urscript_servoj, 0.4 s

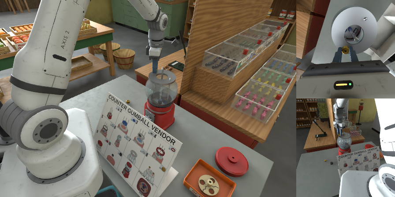R joints -31 30 99 0 51 65, 530 278 333, 0 0 -100, -57 -82 0, 23. Torso joints 599. Base. Camera 191 -361 722, 34 70 -63, 91 -42 2
servoj([-0.5337, 0.5242, 1.7194, 0.0023, 0.8949, 1.1409])
rq_move(201)
set_torso([0.599])
set_base([0.000, 0.000, 0.0000])

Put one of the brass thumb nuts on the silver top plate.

servoj([-0.5329, 0.5247, 1.7219, 0.0047, 0.8897, 2.1189])
rq_move(254)
